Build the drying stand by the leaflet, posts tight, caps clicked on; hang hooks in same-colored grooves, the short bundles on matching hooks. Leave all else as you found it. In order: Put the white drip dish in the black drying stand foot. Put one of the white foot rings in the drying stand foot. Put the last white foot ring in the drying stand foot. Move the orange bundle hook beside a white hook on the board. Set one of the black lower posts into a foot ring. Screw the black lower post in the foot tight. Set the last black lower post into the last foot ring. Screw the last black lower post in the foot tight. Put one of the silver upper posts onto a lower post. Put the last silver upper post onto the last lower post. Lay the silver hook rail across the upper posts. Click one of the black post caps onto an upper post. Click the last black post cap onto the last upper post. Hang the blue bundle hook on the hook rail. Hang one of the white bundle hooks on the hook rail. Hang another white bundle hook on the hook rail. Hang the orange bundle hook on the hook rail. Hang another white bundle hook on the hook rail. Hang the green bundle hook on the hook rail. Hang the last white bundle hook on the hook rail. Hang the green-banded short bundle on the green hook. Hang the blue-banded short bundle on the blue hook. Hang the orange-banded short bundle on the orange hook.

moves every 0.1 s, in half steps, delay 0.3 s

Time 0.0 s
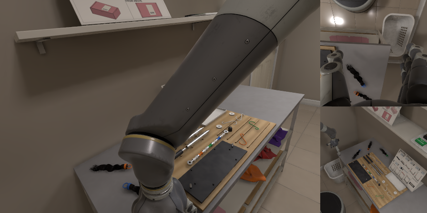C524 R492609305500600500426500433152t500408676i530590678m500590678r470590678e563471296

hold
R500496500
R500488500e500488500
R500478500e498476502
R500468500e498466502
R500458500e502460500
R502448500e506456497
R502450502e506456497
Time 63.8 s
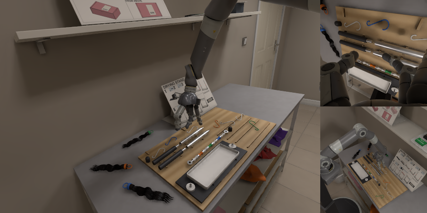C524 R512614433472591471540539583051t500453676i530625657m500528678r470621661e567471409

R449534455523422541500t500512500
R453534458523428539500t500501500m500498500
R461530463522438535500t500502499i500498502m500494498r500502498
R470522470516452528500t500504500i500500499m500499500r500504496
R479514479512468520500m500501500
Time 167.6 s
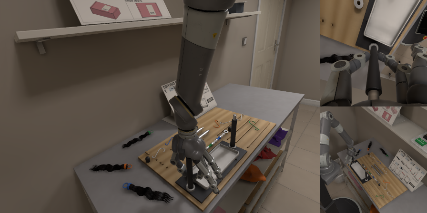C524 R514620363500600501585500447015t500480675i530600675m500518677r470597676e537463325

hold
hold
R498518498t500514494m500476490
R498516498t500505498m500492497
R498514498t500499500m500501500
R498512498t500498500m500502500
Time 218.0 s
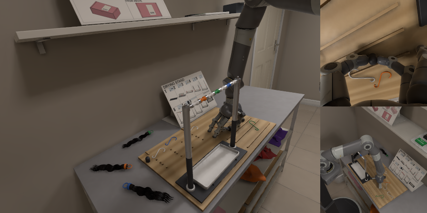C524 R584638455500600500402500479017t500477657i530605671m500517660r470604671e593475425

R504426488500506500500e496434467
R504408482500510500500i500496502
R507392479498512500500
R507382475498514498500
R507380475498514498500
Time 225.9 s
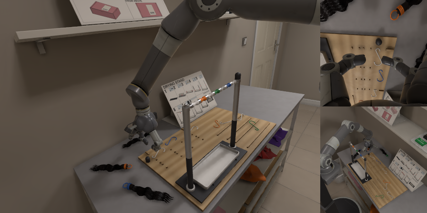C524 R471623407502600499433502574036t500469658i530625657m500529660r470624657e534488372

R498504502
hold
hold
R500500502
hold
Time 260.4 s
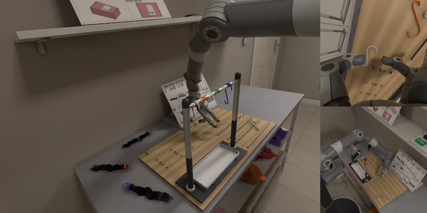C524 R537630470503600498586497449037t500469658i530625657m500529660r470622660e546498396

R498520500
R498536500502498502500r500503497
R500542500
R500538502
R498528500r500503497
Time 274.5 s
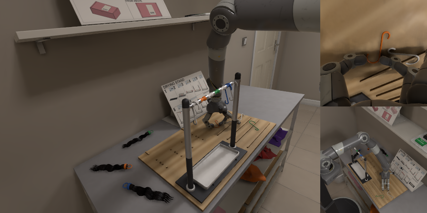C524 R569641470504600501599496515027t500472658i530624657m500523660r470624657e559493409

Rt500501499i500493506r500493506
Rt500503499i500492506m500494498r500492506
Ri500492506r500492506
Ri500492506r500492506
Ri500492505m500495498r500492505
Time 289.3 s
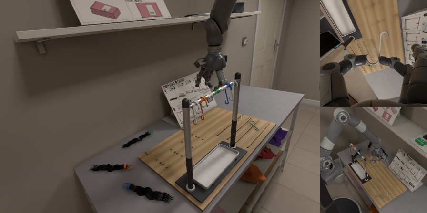C524 R553566441500600503464497593028t500472657i530600674m500523659r470600674e580427374

R475438412496490497500
R487452401496492497500
R498462393496494499500
R507470388498496500500
R512482397498496498500
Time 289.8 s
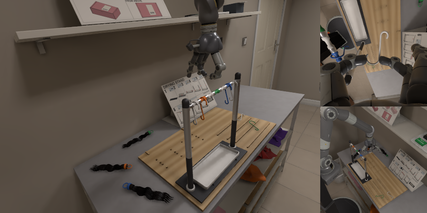C524 R545547419500600501455499589028t500472657i530600674m500523659r470600674e591416356

R509496416498496498500
R505510448
R501522478
R501524494
hold
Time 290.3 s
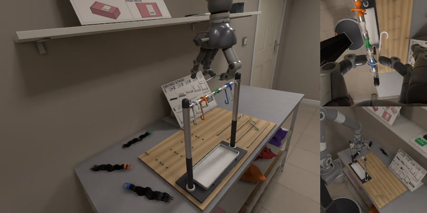C524 R547544394500600501452499588028t500472657i530600674m500523659r470600674e606411346

hold
R500498500
hold
hold
hold
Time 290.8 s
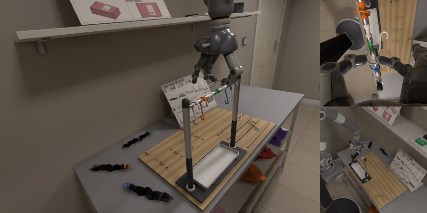C524 R547546394501600501452500588028t500472657i530600674m500523659r470600674e603411347

R500500500
hold
R498500502
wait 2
R502508500500498500500
R504516501
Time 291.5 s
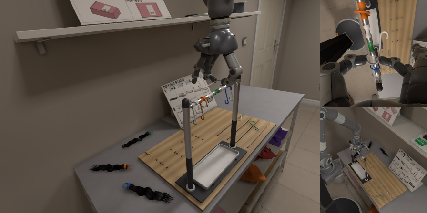C524 R547546394501600501452500588028t500472657i530600674m500523659r470600674e603411347

R504522501
R502522500
R502520500
R502516500
R503514504
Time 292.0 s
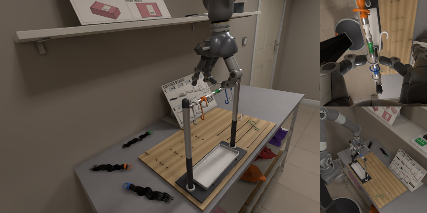C524 R547551394501600501451500587028t500472657i530600674m500523659r470600674e600412348

R507512507
R511510509
R511508509
R507506505
Rt500503499r500501500
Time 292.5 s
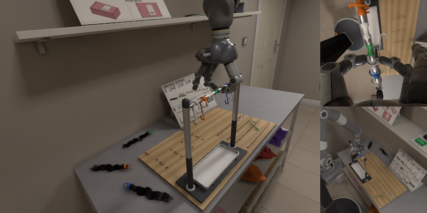C524 R548554395501600500451500587028t500472657i530600674m500523659r470600674e597413349

Ri500504498m500498500r500504498
Ri500506496r500506497
Rt500502500i500505497
Rt500501500i500499501m500499499r500499500
Rt500499500i500496503m500500499r500496502
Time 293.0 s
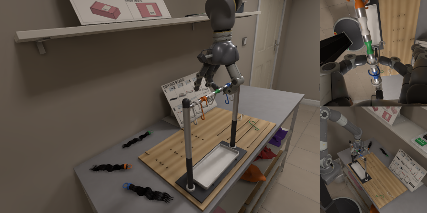C524 R549555396501600501452500587028t500472657i530602673m500523660r470602673e597413350

Rt500497500i500495503m500502500
Rt500496500m500503500
Ri500500499m500504500r500501500
Ri500512492m500504500r500512493
Ri500516490r500516490
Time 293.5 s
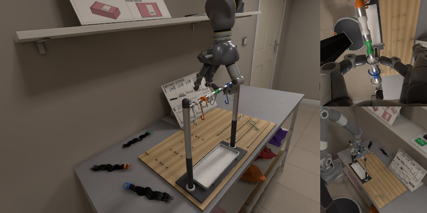C524 R549555396501600501452500587031t500470658i530601674m500525660r470601673e597413350

Ri500515490r500515490
Ri500511492r500512490
R500496502i500509493r500508493
R500486502i500507495
R500474500i500505496r500503497
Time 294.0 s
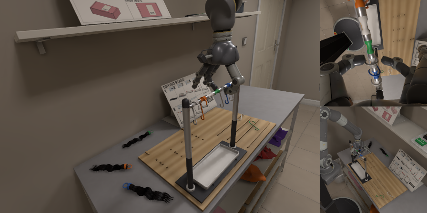C524 R549555396501600501452500587037t500468658i530617663m500529660r470620662e597413350

R500462500r500503497
R500458500
R500462500i500502498r500506494
R500470500
R500482500
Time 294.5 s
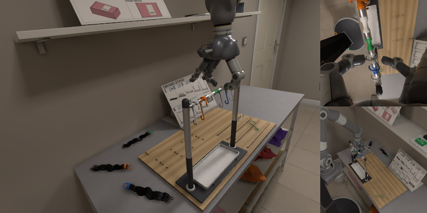C524 R549549396500600501452499588037t500468658i530623659m500529660r470618663e603411347

hold
hold
hold
R505500523500514500500
R511502552500532500500
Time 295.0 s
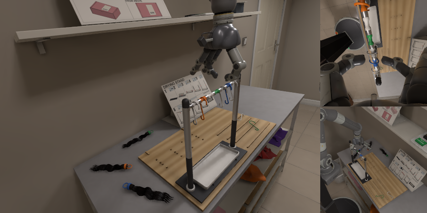C524 R550543396500600501452500587037t500468658i530622659m500529660r470619662e607411346

R518504579500548500500
R525508598500560498500
R533518603500566498500e441520535
R539530600502568500500
R546544593504566499500
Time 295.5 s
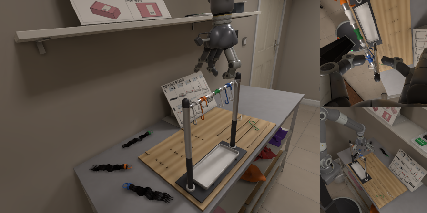C524 R553544412501600500485500599037t500468658i530622659m500529660r470619662e599413352

R556558584504562499500
R561572573504558501500
R564584563504556501500
R567590555504550499500
R570592550504544499500
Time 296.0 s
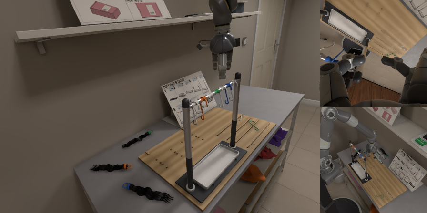C524 R567558437503600500545499589037t500468658i530622659m500529660r470619662e583422366

R573594546504538501500
R573596540504532501500
R574596536504526501500
R574596534504522501500
R574598532504520501500
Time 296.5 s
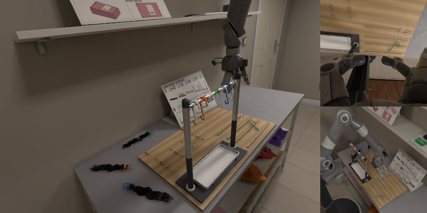C524 R584581450504600500575497566037t500468658i530622659m500529660r470619662e576438389

R574598532504520501500
R574596532502520500500
R573594530502518500500
R563584526504516501500
R551570523504514501500
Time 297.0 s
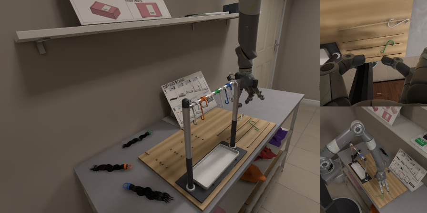C524 R605608460504600500588496548037t500468658i530622659m500529660r470619662e584458412

R536550517504508501500
R523532509502506500500
R512516504
hold
hold
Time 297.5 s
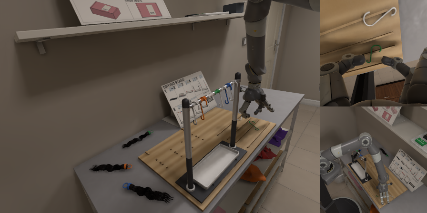C524 R620628466504600500593496536037t500468658i530622659m500529660r470619662e593473424

hold
R500518502500500502500
R502536502499500506500
R502540500499500506500
R502532502
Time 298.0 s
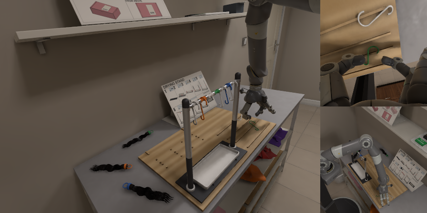C524 R621630466503600501594497535037t500468658i530622659m500529660r470619662e594475425

R500522500
R498514500
hold
hold
hold
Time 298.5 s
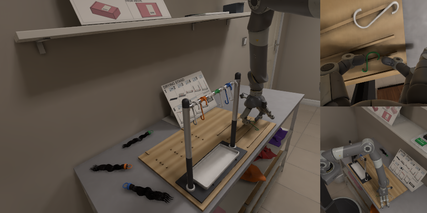C524 R621638467501600500594499535037t500468658i530622659m500529660r470619662e598481428

hold
Rt500505500i500502498m500496500
Rm500495500
Rt500505500
Rt500504500i500503497m500495500
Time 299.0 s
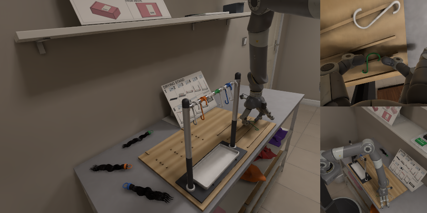C524 R621639467501600500594499535036t500469658i530622659m500528660r470619662e598481428

Rm500495500
Rt500498500m500499500
Rt500500499i500501499m500497498r500504497
Rt500501498i500497502m500496497r500499501
Rt500504498i500494504m500495498r500496503
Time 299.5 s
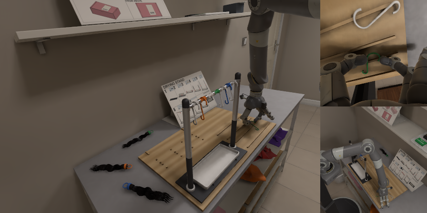C524 R621639467501600500594499535027t500473658i530621660m500523661r470619662e599481428

Ri500495504r500493505
Ri500498502r500494505
Rt500503499r500493505
Ri500500499r500493505
R500498500i500499500r500496503
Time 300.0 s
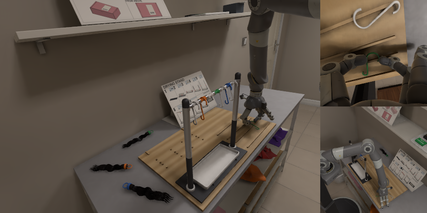C524 R621639467501600500594499535027t500473658i530611668m500523660r470614665e599481428

R498480500i500497502r500498501
R498458498i500493504
R493446495500504500500r500501499
R483438492500510500500i500496502r500498501
R471422488500520500500i500496502r500497502
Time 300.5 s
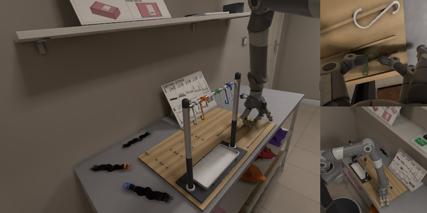C524 R621634467501600500594499535027t500473658i530609669m500523660r470608670e598477427

R458408482500528500500i500496502r500496502
R451396477498532500500
R447388475498532500500
R445386473498532500500r500497501
R443388470498532500500
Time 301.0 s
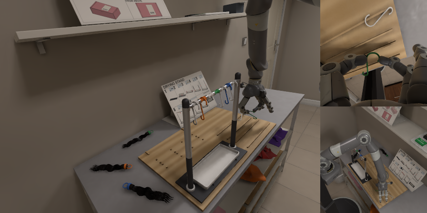C524 R613614463500600501598499518027t500473658i530602673m500523660r470605672e586459414

R442390466498530500500r500497502
R440392464498526500500
R437396459498524500500
R435400455498522500500
R432404451498518500500
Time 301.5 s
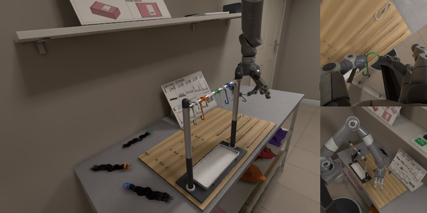C524 R596580454500600501599500486027t500473658i530600674m500522660r470601673e574439388

R430406446496516497500
R430410446496514497500
R430416446498512500500e529458415
R435426443498514500500e536464424
R439438440498518500500
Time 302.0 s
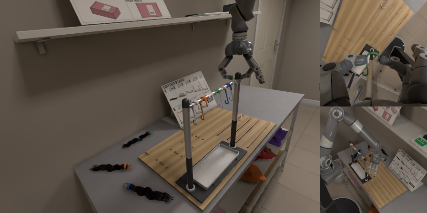C524 R577553440500600501595500469026t500473658i530600674m500522660r470600674e573425360

R440454436498522500500
R443468430498524500500
R445478426498528500500
R448490421498534500500
R449502415500536498500
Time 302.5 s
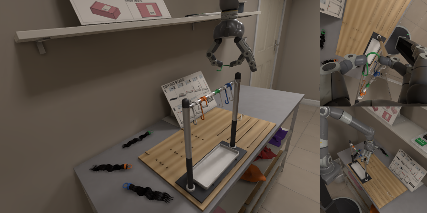C524 R562539424500600501589500454026t500473658i530600674m500522660r470600674e582418340

R446512406500540498500
R445520398498544500500
R452524405498542502500e482526423
R462526424500534502500e484526437
R476530454498520500500e481522463
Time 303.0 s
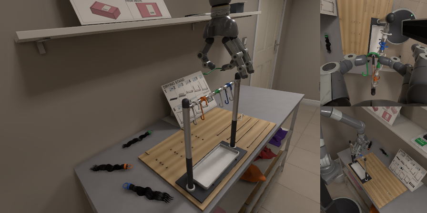C524 R546539397501600501563500423026t500473658i530600674m500522660r470600674e579422318

R490534483498508500500e481514493
R498524498
R502508502
hold
hold
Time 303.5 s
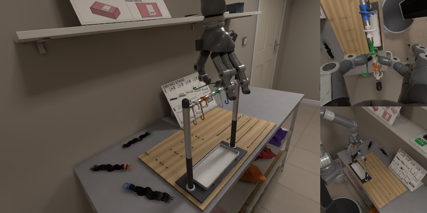C524 R540547386501600501548500413026t500473658i530600674m500522660r470600674e575427308

R501506504500504500500
R507510507500508500500
R505514505500506500500
R502516500
R500516500
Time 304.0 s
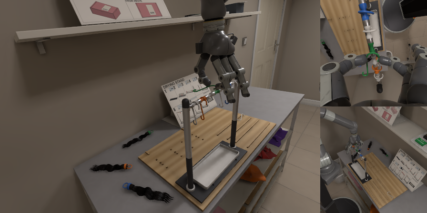C524 R540548386501600500547500412026t500473658i530600674m500522660r470600674e574427309

R502514502
R505514505
R507516507
R509516509
R511510509
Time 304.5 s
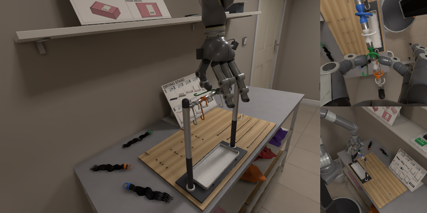C524 R541552387501600500545500411026t500473658i530600674m500522660r470600674e571429310

R509506507
hold
hold
hold
Rt500502499m500496498
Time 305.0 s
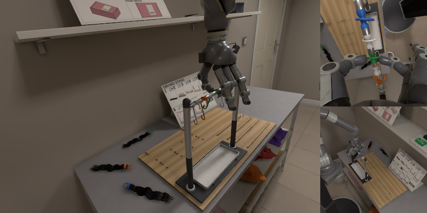C524 R543555389501600500545500411027t500473658i530600674m500523660r470600674e569429312

Rt500501500m500499500
R500500500t500499500m500501500
Rt500497500m500502500
Rt500496500m500504500
Rt500495500m500504500
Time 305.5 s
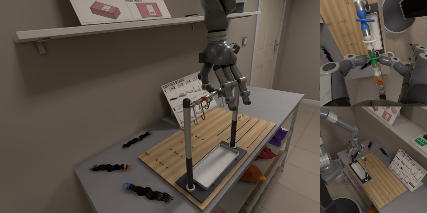C524 R543555389501600500545500411027t500473658i530600674m500523660r470600674e569429312

Rt500498500i500512493m500504500r500512493
Ri500516490r500516490
Ri500516489r500519487
Ri500514490r500511492
R500498500i500510493r500508493
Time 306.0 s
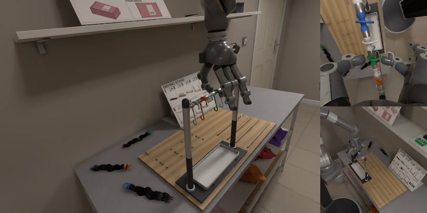C524 R543555389501600500545500411036t500468658i530609669m500528660r470610669e569429312

R500486500i500506495r500505495
R500474500r500504496
R500464500
R502458500500502500500i500501499
R500462500
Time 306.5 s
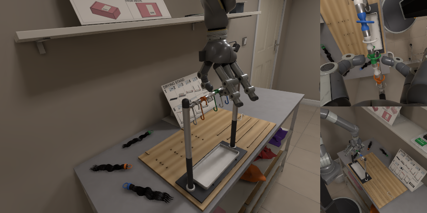C524 R543552389501600500545500411037t500469658i530623658m500529660r470623658e571428311

R500470500
R500482500e501502490
hold
hold
hold
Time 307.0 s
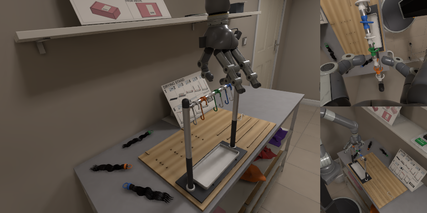C524 R543543389500600501545500411037t500469658i530624657m500529660r470624657e576426308

hold
hold
hold
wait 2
R511494522500482500500t500509500m500491500
R522488547500462498500t500512500m500488500
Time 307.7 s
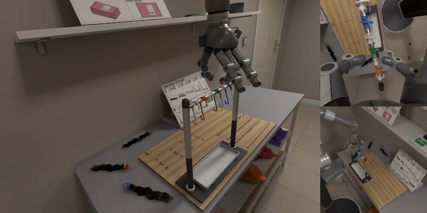C524 R543543389501600500545500411037t500469658i530624657m500529660r470624657e575426308

R533484573500442498500t500511500m500488500
R539482588500430498500t500508500m500494499
R539484588500430498500t500497500m500498499
R537490584500432498500t500498499i500495505m500495498r500496504
R536500579501436496500t500502500i500501500m500499500r500501500
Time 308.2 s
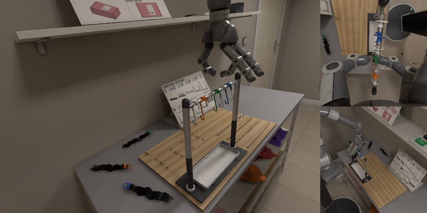C524 R551539406502600501581499442013t500480658i530624657m500517660r470624657e580420324

R535514573503442496500t500500499
R533526569502444498500t500501500i500502498
R534538565500446498500t500501500m500499500
R534552561500450498500t500503499i500498501m500496498r500499501
R535564559500452498500t500504499i500495504m500495498r500495504
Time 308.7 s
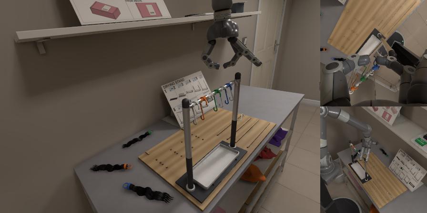C524 R561543427503600502600497497013t500479658i530623658m500515660r470623658e581419344

R536576561502454498500t500501500i500503497m500499500r500502498
R542588564502458498500t500501501i500508493m500503502
R546594563500464498500m500504502
R548598561500472500500i500505496
R551598559502480500500i500502498
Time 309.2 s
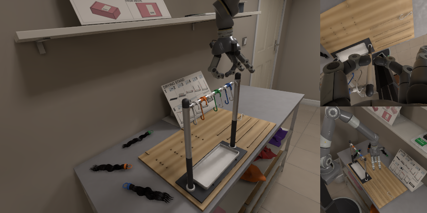C524 R572563444505600503591494541009t500482658i530621660m500513659r470624658e573427365

R553600557502488500500
R551600555502490500500
R551602555502490500500
R551600555504490501500
R553600555504492501500
